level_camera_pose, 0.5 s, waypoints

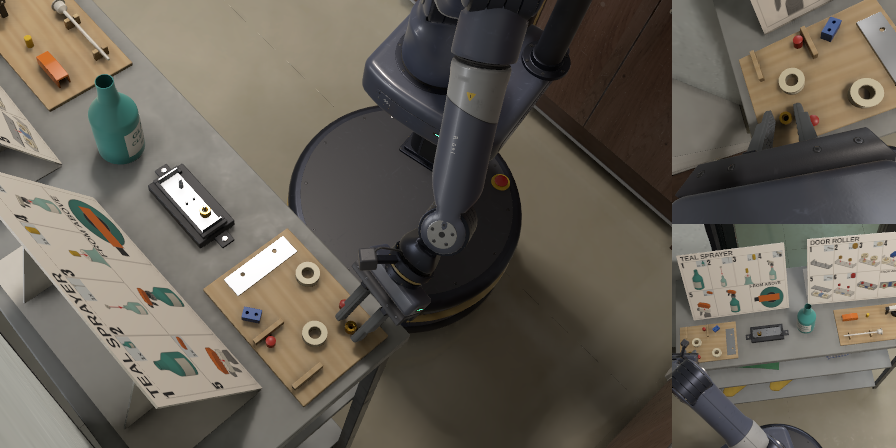R 116 1107 433, -51 78 -35, -57 0 82, 30. Camera 1917, 7 88 48, 100 -8 0
R529777358449578465443500582030

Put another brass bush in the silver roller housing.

R529777359449578465443500582009
